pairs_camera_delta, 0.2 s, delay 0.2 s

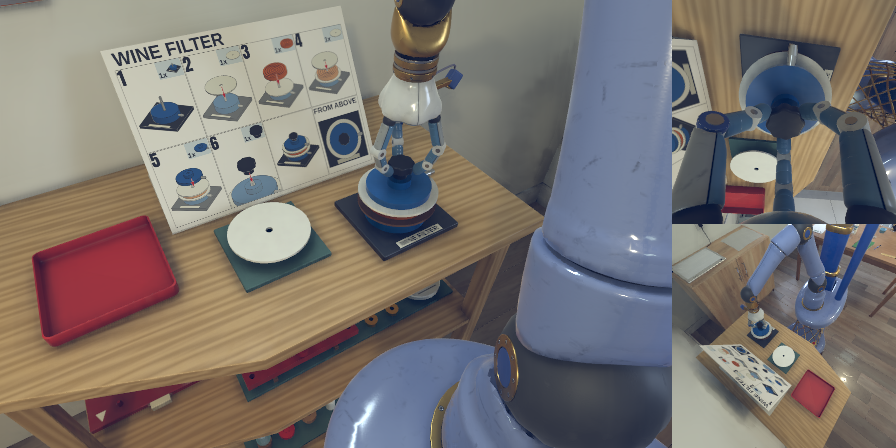R 106 -101 684, -1 71 70, 13 70 -70, 36, tips 0 -24 145, 22 14 146, -24 14 147. Base. Camera 526, 0 -71 -70

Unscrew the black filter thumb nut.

position x=+1 y=-2 z=-2 rotation rx=+0.0 ry=-0.3 rz=-0.5 grip=+7 thumb thumb_x=+0 thumb_y=-4 thumb_z=+0 index index_x=+4 index_y=+2 index_z=+0 middle middle_x=-3 middle_y=+2 middle_z=+0 | base forward=+0 left=+0 turn_left=+0.0
